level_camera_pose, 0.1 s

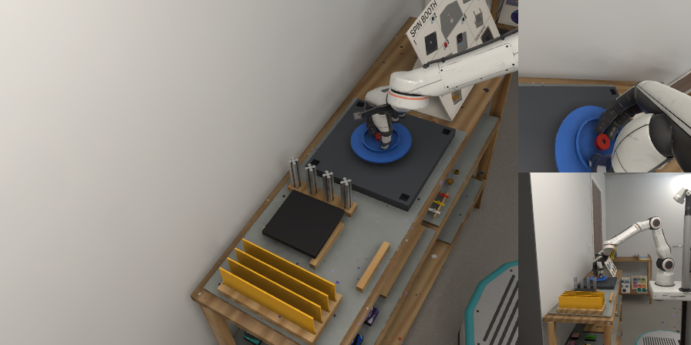R 165 1072 1051, 1 100 -1, -17 2 99, 34, tips 21 39 177, 34 94 178, 9 95 178, -14 57 94, -30 55 85. Base. Camera 1159, -11 74 67, 99 15 0
R541768513501600499483502599034t500500500i500500500m500500500r500500500l500500500 B500500500

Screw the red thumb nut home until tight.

R541768512500600498452502587041t500494501i500501500r500501499l500501500
